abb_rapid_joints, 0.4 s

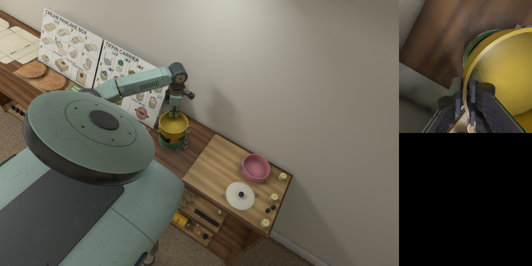R joints -75 105 76 109 70 98 19, 647 136 130, -1 -1 -100, -83 -55 1, 6. Torso joints 552. Base. Camera -34 -275 1037, 57 21 -79, 52 -84 15
MoveAbsJ [-75.3,105.3,75.6,109.0,70.0,98.4,19.2], vmax, fine, tool0;
g_MoveTo 6.0;
Set_torso [552.1];
Set_base [0.0,0.0,0.0];

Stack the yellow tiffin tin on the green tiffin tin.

MoveAbsJ [-75.7,102.4,79.4,111.6,73.5,95.4,18.6], vmax, fine, tool0;
g_MoveTo 0.3;
